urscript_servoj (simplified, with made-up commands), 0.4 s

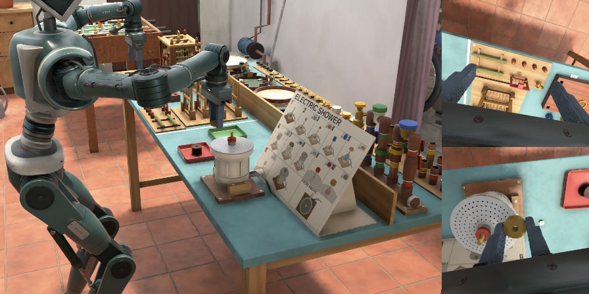R joints 103 63 -97 102 -82 93 -146, 450 -316 204, 0 1 -100, -10 99 1, 30. L joints 109 70 -91 122 -75 101 -127, 360 294 253, 0 0 -100, 0 100 0, 110. Torso joints 383. Base. Camera -124 -1718 791, 35 84 -41, 92 -39 0
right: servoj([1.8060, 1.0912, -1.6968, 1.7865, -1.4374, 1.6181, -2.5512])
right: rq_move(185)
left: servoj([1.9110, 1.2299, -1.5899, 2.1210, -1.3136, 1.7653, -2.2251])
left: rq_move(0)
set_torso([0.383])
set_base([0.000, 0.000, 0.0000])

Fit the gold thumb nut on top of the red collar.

right: servoj([1.8108, 1.1154, -1.6699, 1.5992, -1.4521, 1.6715, -2.8292])
right: rq_move(254)
